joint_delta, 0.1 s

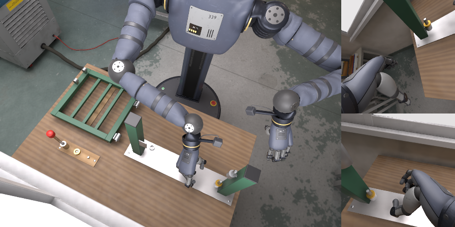R joints 71 3 -88 77 -146 63 -70, 606 147 105, 7 49 -87, 96 -26 -7, 29, tips 16 16 107, 16 77 107, 6 43 73, -10 40 65, -21 40 58. L joints 59 76 -62 128 56 -94 61, 420 364 172, -27 15 -95, -92 -31 22, 96, tips 15 12 123, 21 -106 124, 4 -106 125, -13 -107 122, -28 -104 102. Torso joints 649. Base. Camera 816 46 966, -44 -8 -89, -29 95 6

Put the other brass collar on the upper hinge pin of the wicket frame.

R529533553523576589540501t500500500i500500500m500500501r500500501l500500500 L500500500500499500500500 B500500500
